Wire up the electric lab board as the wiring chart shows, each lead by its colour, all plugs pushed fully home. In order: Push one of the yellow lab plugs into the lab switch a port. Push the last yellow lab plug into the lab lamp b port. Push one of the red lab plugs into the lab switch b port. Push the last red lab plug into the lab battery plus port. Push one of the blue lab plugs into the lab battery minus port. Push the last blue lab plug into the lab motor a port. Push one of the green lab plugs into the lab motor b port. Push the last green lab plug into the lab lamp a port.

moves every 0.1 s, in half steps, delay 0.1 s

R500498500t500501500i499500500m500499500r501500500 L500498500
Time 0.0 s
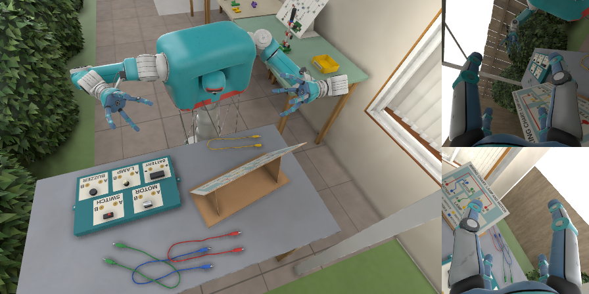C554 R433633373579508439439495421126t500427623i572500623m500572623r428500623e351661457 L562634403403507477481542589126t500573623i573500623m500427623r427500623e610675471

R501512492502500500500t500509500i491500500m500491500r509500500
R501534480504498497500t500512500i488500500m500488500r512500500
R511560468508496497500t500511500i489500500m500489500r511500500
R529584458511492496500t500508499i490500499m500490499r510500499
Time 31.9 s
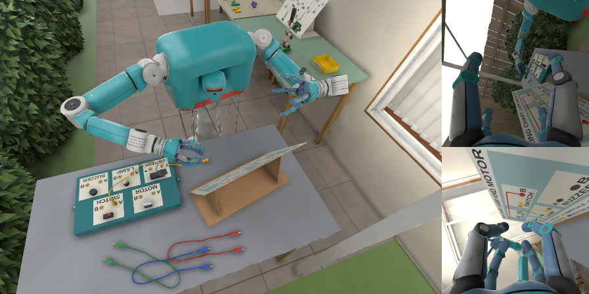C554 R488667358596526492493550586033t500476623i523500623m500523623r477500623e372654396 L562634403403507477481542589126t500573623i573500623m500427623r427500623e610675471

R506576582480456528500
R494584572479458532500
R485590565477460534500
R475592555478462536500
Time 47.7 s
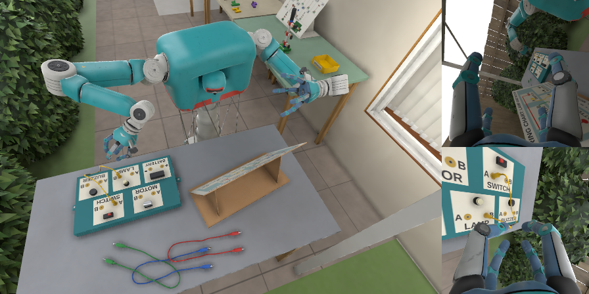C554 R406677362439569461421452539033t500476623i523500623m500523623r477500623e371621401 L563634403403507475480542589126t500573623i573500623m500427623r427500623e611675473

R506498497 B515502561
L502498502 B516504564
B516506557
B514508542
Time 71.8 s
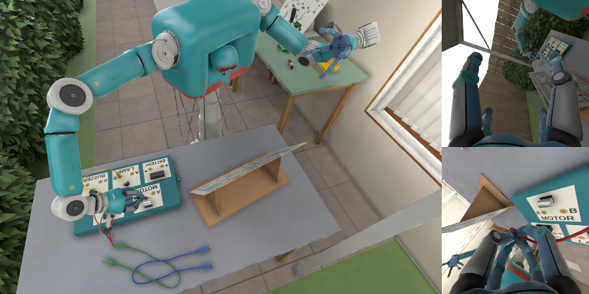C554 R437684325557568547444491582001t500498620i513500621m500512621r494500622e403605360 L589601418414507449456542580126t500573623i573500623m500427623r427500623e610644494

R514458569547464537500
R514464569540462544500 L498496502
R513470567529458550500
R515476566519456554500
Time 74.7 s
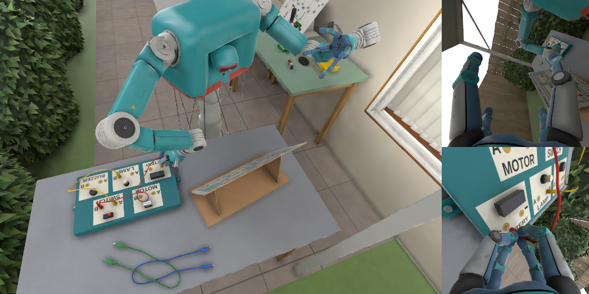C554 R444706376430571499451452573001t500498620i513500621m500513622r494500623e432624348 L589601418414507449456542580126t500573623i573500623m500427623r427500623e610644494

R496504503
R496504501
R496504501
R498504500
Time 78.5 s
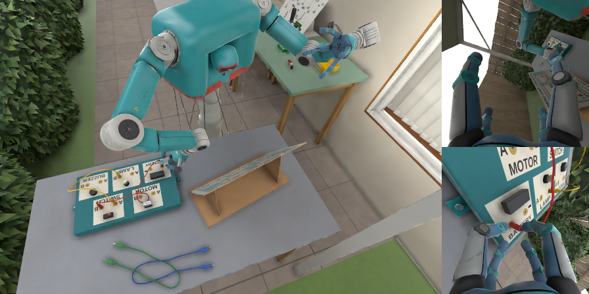C554 R449705376430571498451453573033t500476623i523500623m500523623r475500624e436624347 L588601418414507449456542580126t500573623i573500623m500427623r427500623e610645494

R531412503e509454492
R519426503
R508454501
hold
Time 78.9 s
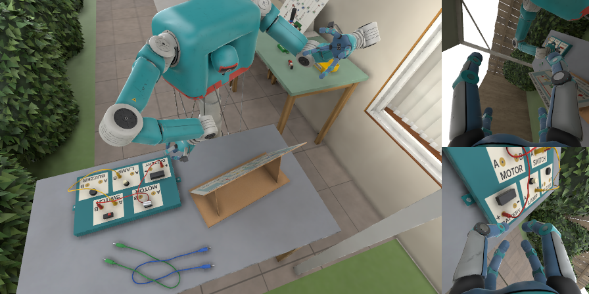C554 R456687376430571498451454573033t500477623i523500623m500523623r476500623e437614346 L589601418414507449456542580126t500573623i573500623m500427623r427500623e610645494

hold
hold
R500498502 B501500505
B505500519
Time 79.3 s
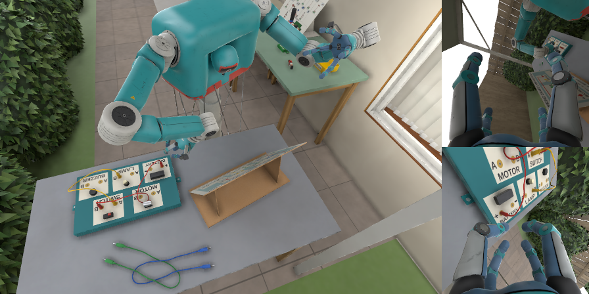C554 R456685376430571498451453573033t500477623i523500623m500523623r476500623e437613346 L589601418414507449456542580126t500573623i573500623m500427623r427500623e610645494

L500498502 B509500537
B511501548
R504498499 B510502545
B507504529
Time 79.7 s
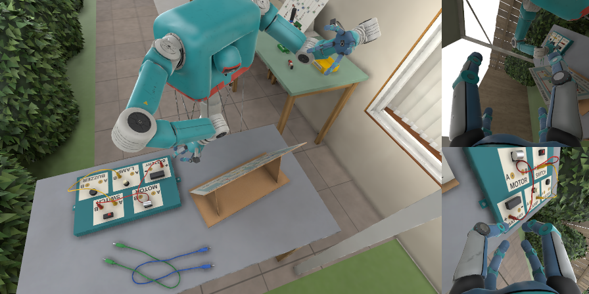C554 R468685371430571492445453569033t500477623i523500623m500523623r476500623e452614339 L596601424419507442449542575126t500573623i573500623m500427623r427500623e610645502

hold
R492498501 L492496501
hold
L500498500
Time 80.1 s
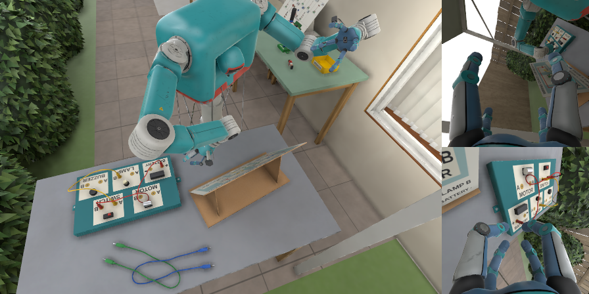C554 R474685368431571488441453566033t500477623i523500623m500523623r476500623e460613335 L599601428422507438445542573126t500573623i573500623m500427623r427500623e610645506

hold
hold
hold
hold
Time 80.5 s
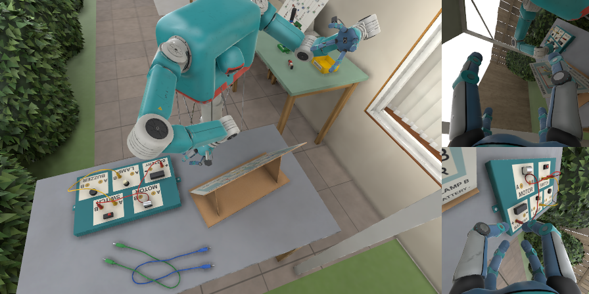C554 R474685368431571489441453566033t500477623i523500623m500523623r476500623e459613335 L599601428422507438446542573126t500573623i573500623m500427623r427500623e609645506

hold
hold
R489478486502500500500 B500500500
R480460467508502501500
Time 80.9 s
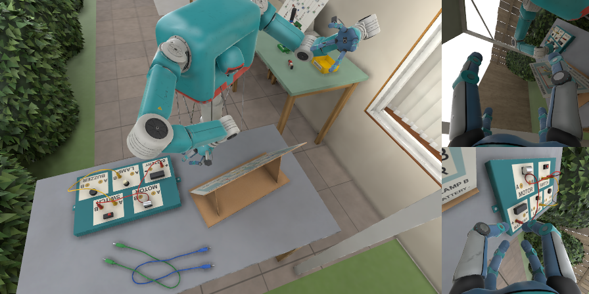C554 R474685368431571489441453566033t500477623i523500623m500523623r476500623e459613335 L599601427422507438446542573126t500573623i573500623m500427623r427500623e609645506

R462446442522504498500
R448444422536508498500
R440448411543510493500
R440458407548510486500
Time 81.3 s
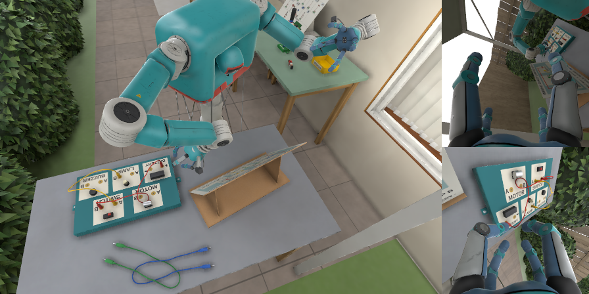C554 R466676356431572502443444560033t500477623i523500623m500523623r476500623e442601338 L599601428422507438446542573126t500573623i573500623m500427623r427500623e609645506

R441466404549510479500
R447474403550512471500
R455482404546512462500
R462490407543514454500
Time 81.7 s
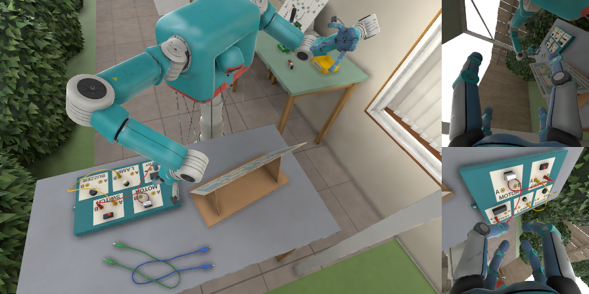C554 R455669337444575535438434543033t500477623i523500623m500523623r476500623e427593345 L599601428422507438446542573126t500573623i573500623m500427623r427500623e609645506

R475498411536514447500
R486504415526516441500
R497510421514518437500
R508516426505518436500
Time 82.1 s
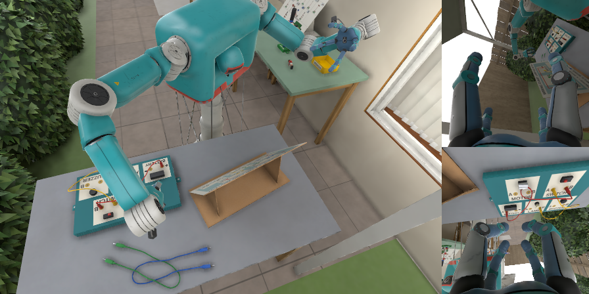C554 R450668318480577561420451535033t500477623i523500623m500523623r476500623e428597343 L599601427422507438446542573126t500573623i573500623m500427623r427500623e609645506

R523524431493518436500
R536534437483520438500
R548542445474522444500
R557550452467522449500
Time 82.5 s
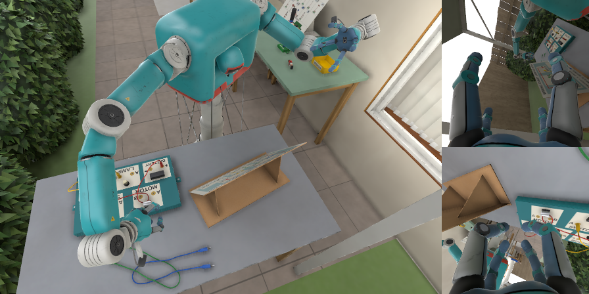C554 R455674303526577558412493548033t500477623i523500623m500523623r476500623e434608340 L599601427422507438446542573126t500573623i573500623m500427623r427500623e609645506

R564558459462522458500e487516504
R569568466462520466500
R571580474465518475500
R565592479471514485500
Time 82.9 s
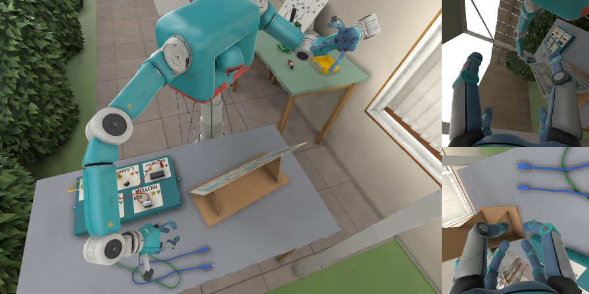C554 R470687293558576531425534556033t500477623i523500623m500523623r476500623e432614341 L599601428422507438446542573126t500573623i573500623m500427623r427500623e609644506

R548584486482508491500
R529566491
R513538496
hold
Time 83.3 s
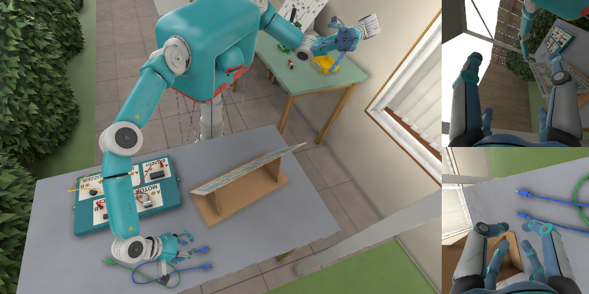C554 R480705289565574517432548555033t500477623i523500623m500523623r476500623e437626340 L599601427422507438446542573126t500573623i573500623m500427623r427500623e609644506

hold
hold
hold
hold
